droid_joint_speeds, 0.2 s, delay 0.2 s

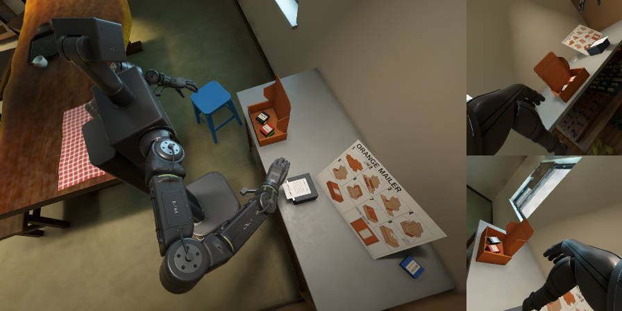R joints 47 108 -83 125 19 14 54, 380 -348 315, 36 25 -90, 74 52 44, 78, tips 13 -6 104, 18 84 106, 3 85 106, -11 85 102, -23 85 88. L joints -54 20 36 136 85 -48 -55, 270 301 222, 33 -19 -93, -80 46 -38, 78, tips 13 6 105, 17 -84 106, 3 -85 105, -11 -85 102, -23 -84 88. Torso joints 930. Base. Camera 184 -589 1119, 10 43 -89, 86 -49 -14

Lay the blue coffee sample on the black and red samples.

[0.01, 0.01, -0.01, 0.00, 0.00, 0.01, -0.01, 0.02, 0.000, 0.000, 0.000, 0.000, 0.000, 0.000, 0.000, 0.000, 0.000, 0.000, 0.000, 0.000, 0.000, 0.000, 0.000, -0.01, -0.01, 0.00, 0.01, 0.00, 0.00, 0.00, 0.02, 0.000, 0.000, 0.000, 0.000, 0.000, 0.000, 0.000, 0.000, 0.000, 0.000, 0.000, 0.000, 0.000, 0.000, 0.000, 0.000, -0.068, -0.282, 0.45]
